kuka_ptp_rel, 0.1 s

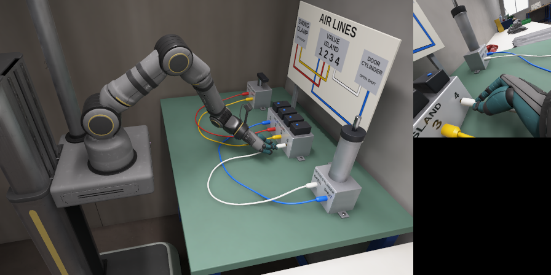R joints -1 47 14 107 62 -55 49, 604 -1 40, 89 7 -45, -1 -98 -17, 0, tips 13 31 105, 14 45 106, 5 36 60. Torso joints 576. Base. Camera 198 -746 655, 17 80 -58, 98 -21 0

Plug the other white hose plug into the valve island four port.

PTP_REL {A1 0.00, A2 -0.06, A3 0.01, A4 -0.03, A5 0.08, A6 0.04, A7 -0.11}
